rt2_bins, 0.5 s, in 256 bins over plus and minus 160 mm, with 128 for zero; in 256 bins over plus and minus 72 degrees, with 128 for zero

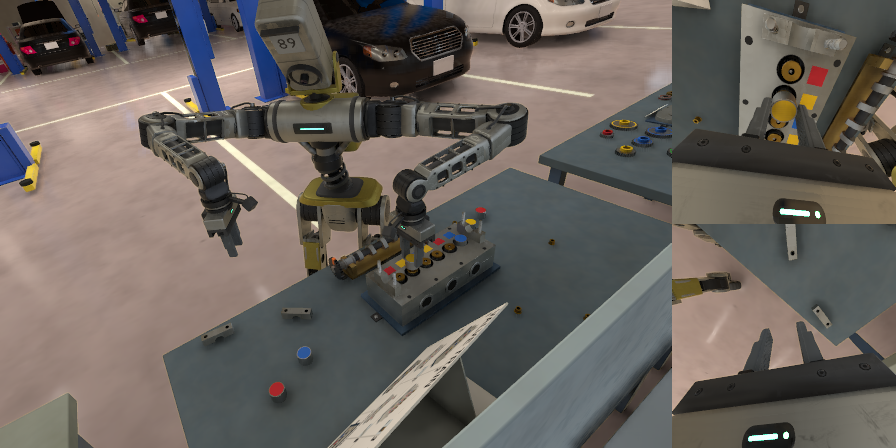R 456 -116 221, 0 0 -100, 97 24 0, 35. L 340 307 135, 0 0 -100, -65 -76 0, 35. Base. Camera 1043 408 758, -76 -31 -57, -29 95 -14

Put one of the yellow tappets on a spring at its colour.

0 128 128 128 128 128 128 174 128 128 107 128 128 128 198 128 128 128
